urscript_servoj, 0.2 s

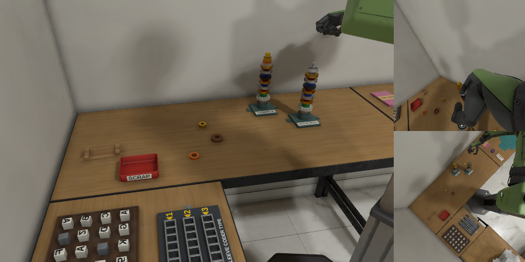R joints -40 86 81 48 126, 393 -417 355, 2 82 -58, 100 -3 0, 12, tips 17 28 106, 17 66 108, 6 44 74, -10 40 66. Torso joints 893. Base. Camera -154 685 704, 63 -54 -56, -66 -75 -2
servoj([-0.7002, 1.4955, 1.4155, 0.8450, 2.2044])
rq_move(223)
set_thumb([0.017, 0.028, 0.106])
set_index([0.017, 0.066, 0.108])
set_middle([0.006, 0.044, 0.074])
set_ring([-0.010, 0.040, 0.066])
set_torso([0.893])
set_base([0.000, 0.000, 0.0000])

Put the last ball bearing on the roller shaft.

servoj([-0.6998, 1.4973, 1.4154, 0.8452, 2.2055])
rq_move(215)
set_thumb([0.018, 0.024, 0.111])
set_index([0.017, 0.071, 0.114])
set_middle([0.006, 0.044, 0.080])
